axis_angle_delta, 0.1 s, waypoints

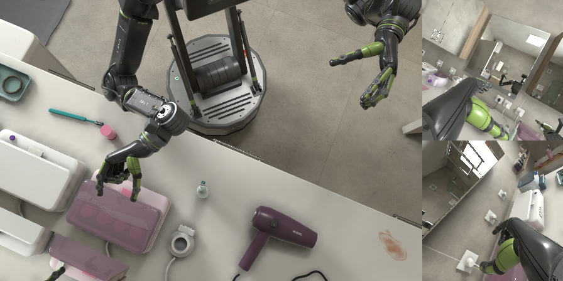R 497 -472 233, 85 -49 -20, -52 -85 -10, 46, tips 15 5 125, 15 88 126, 6 44 75, -10 40 66, -22 39 60. L 471 103 363, 12 -96 -24, -93 -2 -35, 96, tips 15 12 123, 21 -106 124, 4 -106 125, -13 -107 122, -28 -104 102. Camera 633 -288 1089, -20 8 -98, 37 93 0

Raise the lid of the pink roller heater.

right position: -1.9 0.7 -5.0; rotation: 0.29 0.74 -0.61 8.3; gripper: 4.5; thumb: 0.0 0.1 -0.1; index: 0.0 0.0 0.0; middle: 0.0 0.0 0.0; ring: 0.0 0.0 0.0; little: 0.0 -0.1 -0.1
left position: 0.1 -0.1 0.0; rotation: -0.78 -0.63 -0.02 0.1
